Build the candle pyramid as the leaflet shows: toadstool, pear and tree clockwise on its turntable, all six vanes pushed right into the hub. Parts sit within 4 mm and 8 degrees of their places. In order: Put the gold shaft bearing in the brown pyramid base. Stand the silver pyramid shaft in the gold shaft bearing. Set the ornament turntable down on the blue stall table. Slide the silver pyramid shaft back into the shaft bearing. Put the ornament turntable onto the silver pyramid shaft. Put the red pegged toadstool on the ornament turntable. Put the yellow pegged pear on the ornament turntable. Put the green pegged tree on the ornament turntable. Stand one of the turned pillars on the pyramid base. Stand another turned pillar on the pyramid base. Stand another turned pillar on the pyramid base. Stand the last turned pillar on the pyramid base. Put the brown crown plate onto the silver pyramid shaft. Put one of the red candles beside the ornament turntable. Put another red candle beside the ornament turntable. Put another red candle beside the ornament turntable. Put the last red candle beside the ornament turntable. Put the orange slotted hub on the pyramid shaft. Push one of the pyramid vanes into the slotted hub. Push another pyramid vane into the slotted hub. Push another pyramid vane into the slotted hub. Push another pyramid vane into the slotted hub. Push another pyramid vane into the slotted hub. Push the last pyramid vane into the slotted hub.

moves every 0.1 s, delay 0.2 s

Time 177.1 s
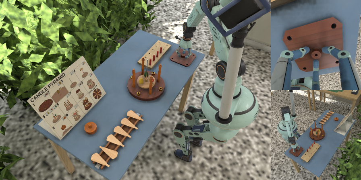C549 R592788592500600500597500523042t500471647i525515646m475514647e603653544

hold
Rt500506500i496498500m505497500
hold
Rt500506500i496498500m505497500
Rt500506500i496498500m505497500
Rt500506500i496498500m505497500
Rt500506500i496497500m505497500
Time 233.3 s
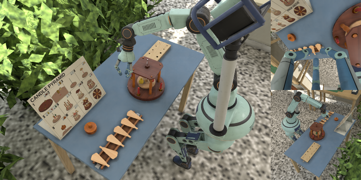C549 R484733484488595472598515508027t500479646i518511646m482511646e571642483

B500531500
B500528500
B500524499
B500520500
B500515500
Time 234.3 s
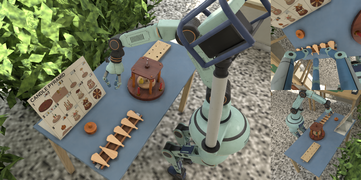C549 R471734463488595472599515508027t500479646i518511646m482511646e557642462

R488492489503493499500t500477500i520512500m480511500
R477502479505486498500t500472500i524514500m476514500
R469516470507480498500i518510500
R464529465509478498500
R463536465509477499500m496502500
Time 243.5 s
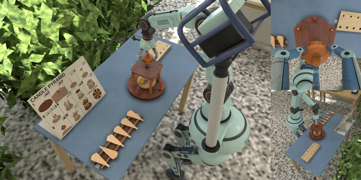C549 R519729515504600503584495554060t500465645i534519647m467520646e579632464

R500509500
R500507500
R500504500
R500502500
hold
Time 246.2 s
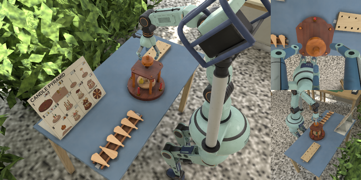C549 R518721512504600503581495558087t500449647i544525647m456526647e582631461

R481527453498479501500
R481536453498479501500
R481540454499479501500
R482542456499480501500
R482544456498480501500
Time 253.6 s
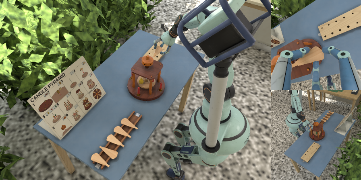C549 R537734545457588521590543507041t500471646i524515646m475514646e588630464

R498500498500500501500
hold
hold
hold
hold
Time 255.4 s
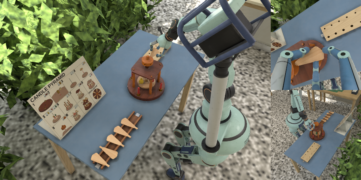C549 R532734538457587524590543507041t500471646i524515646m475514646e589629460

hold
Ri491494496m510492496
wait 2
Rt500505499i496497499m505496499
Rt500501500i500500501m501500500
Rt500498500i502501500m498501500
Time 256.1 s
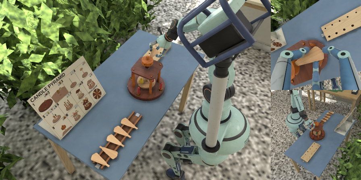C549 R532734538457587523590543507041t500471646i525514646m475514646e589629460

Rt500496500i503502500m497502500
Rt500489499i509505499m491505499
Rt500489500i509505500m491505500
Rt500493500
Rm497502500
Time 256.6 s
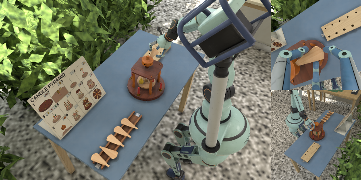C549 R532734538457587523590543507056t500463646i531518646m469518646e589629460

hold
hold
R503490497
R504478494500499500500
R497465489499495499500
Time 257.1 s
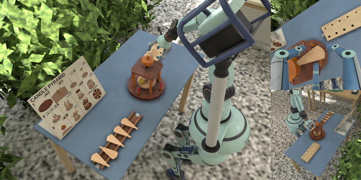C549 R532733538457587523590543507066t500459647i535520646m464521646e590629458

R486458484498490497500
R473467472498482494500
R463483461497475491500
R460501455497472490500
R462515453498472491500
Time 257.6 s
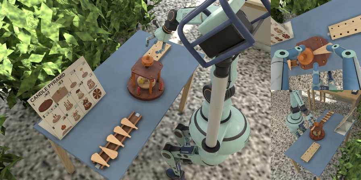C549 R523717525460591511589535529066t500459647i535520646m464521646e594627452

R464525452499473492500
R467529451499475492500
R470531452500477492500
R472534451501477493500
R474535451501478494500
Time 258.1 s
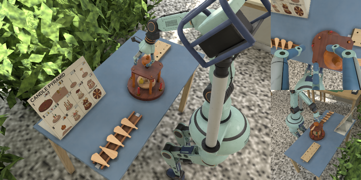C549 R506729498476597495570521568066t500459647i535520646m464521646e586629458

R476536450501479494500
R478537451502480494500
R479538450503480495500
R481538450503481496500
R484539451503483496500
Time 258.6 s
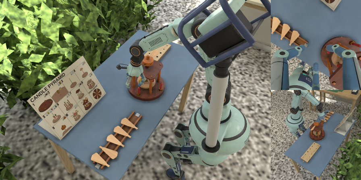C549 R494749471490599493541510591066t500459647i535520646m464521646e569635459

R486540452503484496500
R487542452503484497500
R490542457503486498500
R494540465502489498500
R497531478501493499500
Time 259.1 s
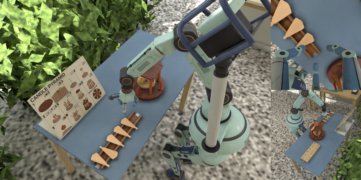C549 R488771446499600499512501599066t500459647i535520646m464521646e550646452

R498522489
R500514495
R500508499
R500503501
hold
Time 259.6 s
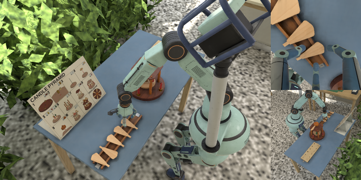C549 R487782439500600500506500600066t500459647i535520646m464521646e542652449

hold
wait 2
R500508500
R501516500
R501516500
R500511500
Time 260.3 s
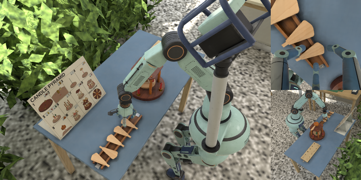C549 R487785439500600500506500600066t500459647i535520646m464521646e540654449

R500506500
hold
hold
Rt500505500i496498500m504498500
hold
Rt500505500i496498500m504498500
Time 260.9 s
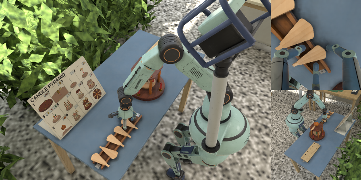C549 R488789439500600500506500600066t500459647i535520646m464521646e539656449

Rt500505500i496498500m504497500
Rt500505500i496498500m504497500
Rt500505500i496498500m504497500
Rt500505500i496498500m504498500
Rt500505500i496498500m504498500
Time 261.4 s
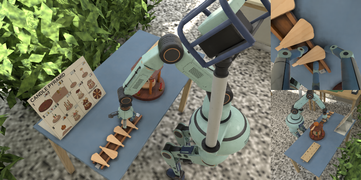C549 R488789439500600500506500600051t500468647i529517646m471517646e539656449

Rt500505500i496497500m504498500
Rt500501500i499499500m501499500
Rt500504498i495497498m505497498
Rt500507497i491494496m509494496
R500499500t500509497i489493496m511493496
R500494500i490494496
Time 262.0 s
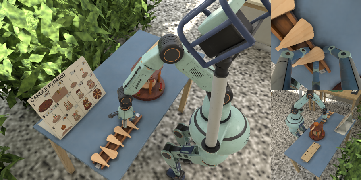C549 R488789439500600500506500600043t500472646i526515646m474515646e539656449

R500488500
R500486500i491495497
R500487500
R500492500
hold
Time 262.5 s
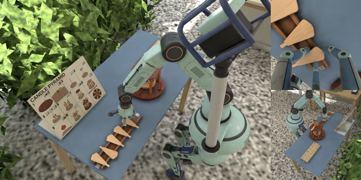C549 R487783439499600500506500600042t500472646i525515646m474515646e542653449

R500500500
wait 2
R500490501500498500500
R501479504499494501500
R504467511495485502500
R506459519492476503500
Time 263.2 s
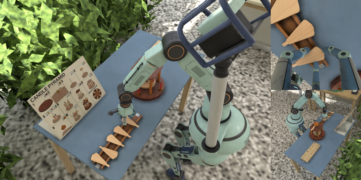C549 R487780440499600499503501600042t500472646i525515646m474515646e545650449

R507455527490468503500
R508454531488462502500
R508458533487459500500
R508462534487459499500
R508466534488461497500m509492496
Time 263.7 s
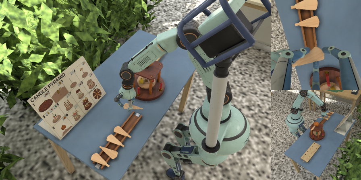C549 R491757452500598481451516585042t500472646i525515646m474515646e559641458

R509467535489461495500
R510470536490462493500
R512474537491463491500
R513481538493467491500
R514487537495472492500
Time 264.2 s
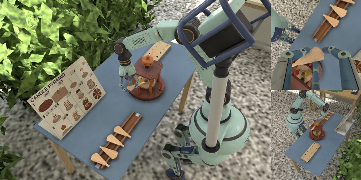C549 R496738470525592469410534527042t500472647i525515646m474514646e554645466

R513494529497482494500
R509500519499492496500
R506502512
R504501507
hold
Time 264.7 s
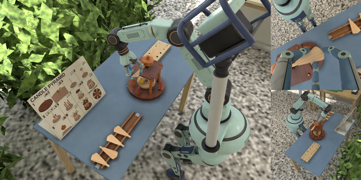C549 R502733486544586475410543492042t500472647i525515646m474514646e551650471

hold
hold
hold
hold
hold
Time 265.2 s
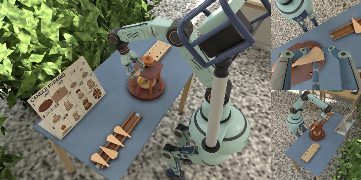C549 R503734487544586476410544492042t500472647i525515646m474514646e551650471

Rt500509496m510494496
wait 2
R502499502498498501500
R503498504496497501500
R504498504497498501500
R503499505
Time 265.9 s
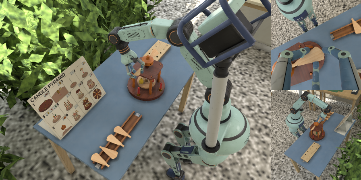C549 R504733488544586474410543489042t500472646i525515646m474515646e551650471

R504500506
R505500508
R505500509
R504500508
R503500506
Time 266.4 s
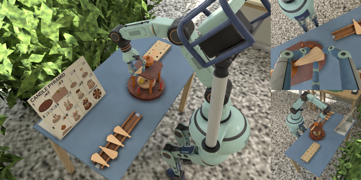C549 R506733491544586474410542488042t500472646i525515646m474515646e552650472

hold
hold
R500500500
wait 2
Rt500504499i496497499m505496498
Rt500499500i499500500m501500500
Rt500498500i502501500m498501500
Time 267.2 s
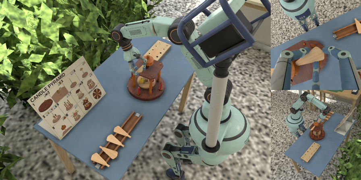C549 R507733493544586474410542488042t500472646i525515646m474515646e552650473

Rt500496500i503502500m496502500
Rt500489500i509505500m491505500
Ri509505500m492505500
Rm495503500
Ri503501500
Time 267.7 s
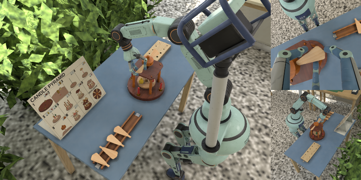C549 R507733493544586474410542488060t500462646i533519646m466519646e552650473

hold
hold
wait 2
R495491502
R489484501500503501500t500499500
R481489487503515504500
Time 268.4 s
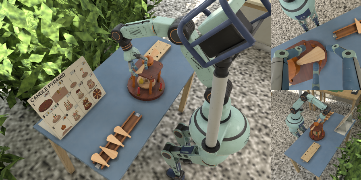C549 R506732493544586474410542488065t500460646i535520646m465520646e552650473

R475498470506526506500
R475510457508533507500
R478522450509536508500
R480529447510537507500
R481531448510536505500
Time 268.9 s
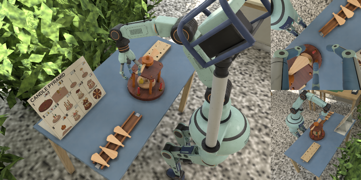C549 R494734476521593469412532534066t500459646i536520646m465520646e556644467

R482533449510535504500
R484535449510535503500
R485538449510534501500
R485539452510532500500
R485541452510531499500
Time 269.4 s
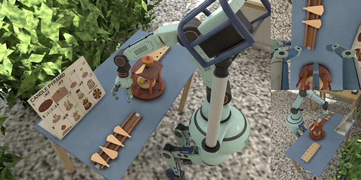C549 R485750451501598480446517582066t500459646i536520646m465520646e558641458

R486543454509529498500
R488544461507525498500
R491543469506520498500
R495533481503512499500
R498523491501506500500
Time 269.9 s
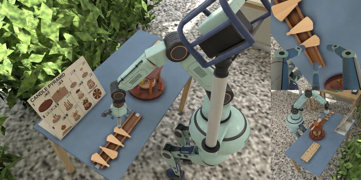C549 R478775427499600499498501600066t500459646i536520646m465520646e541653443

R499514498
R500508499
hold
R500501500
hold
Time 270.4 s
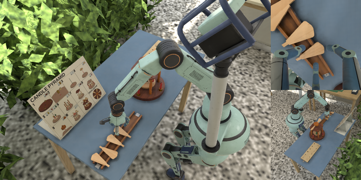C549 R478782425500600500504500600066t500459646i536520646m465520646e537658441

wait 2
R501508500
R501515500
R500516501
R499511501
R500506500
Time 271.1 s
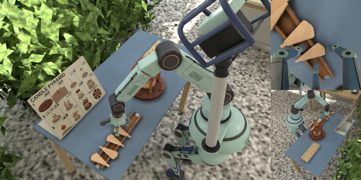C549 R478786425500600500504500600066t500459646i536520646m465520646e535659441

hold
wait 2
Rt500504500i496498500m504498500
hold
Rt500504500i496498500
Rt500504500i496498500m504498500
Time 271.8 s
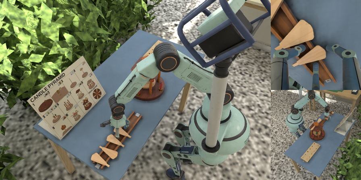C549 R478789425499600500504500600062t500461646i534519646m466519646e534661441

Rt500504500i496498500m504498500
Rt500504500i496498500m504498500
Rt500504500i496498500m504498500
Rt500504500i496498500m504498500
Rt500504500i496498500m504498500
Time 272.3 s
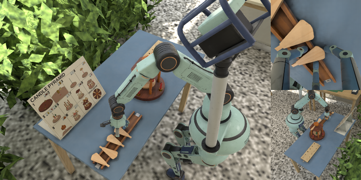C549 R478789425499600500504500600050t500467646i528516646m472516646e534661441

Rt500504500i496498500m504498500
Rt500501500i498499500m501499500
Rt500504499i494497498m505496498
Rt500507497i490494496m510494496
Rt500508497i489494496m511493496
R500497500i491494496
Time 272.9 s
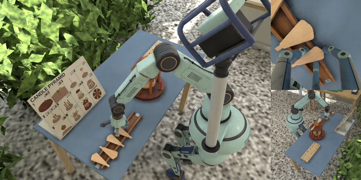C549 R478789425499600500504500600042t500470646i525514646m475515646e534661441

R500491500m510494496
R500486500
R500485500i491495497
R500489500
R500495500
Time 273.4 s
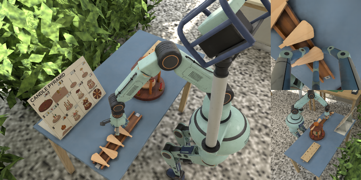C549 R478784425499600500504500600041t500470646i524514646m475514646e536658441

hold
hold
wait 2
R501491504
R501481511
R501473525498501501500
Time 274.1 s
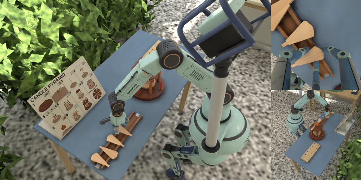C549 R478782425500600500504500600041t500470646i524514646m476514646e538657442

R500469538497503501500
R500468549497504502500
R500470554497504502500i491496497m509493497
R501472556496504502500
R502474557495504503500
